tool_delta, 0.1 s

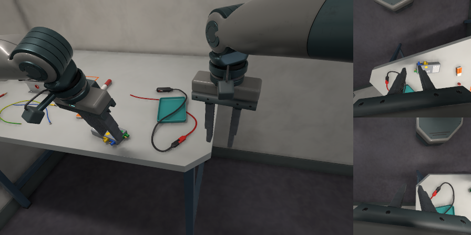R 90 365 364, 1 100 3, -93 0 37, 40. L -195 373 407, 12 95 28, -92 -1 40, 40. Camera 461, -3 63 78, 100 5 0

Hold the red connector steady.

R480552492501497515500 L490452503506482513500
